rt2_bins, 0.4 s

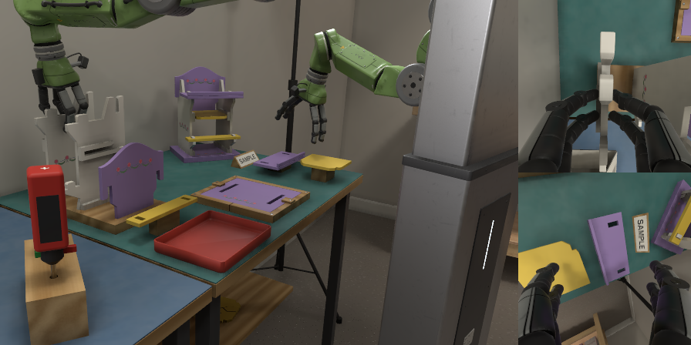R 466 -210 927, 32 -1 -95, 95 6 32, 126, tips 18 -74 147, 18 74 147, -18 74 147, -18 -74 147. L 623 415 971, 6 -19 -98, -96 -28 0, 13, tips 18 14 147, 18 -15 147, -18 -15 147, -18 14 147. Base. Camera -410 803 1179, 69 -67 -29, -69 -73 5

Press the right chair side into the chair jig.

0 128 128 128 128 128 128 0 128 128 128 128 128 128 128 128 128 128 128 128 128 128 128 128 128 128 254 128 127 127 128 130 127 128 130 127 128 125 128 128 128 128
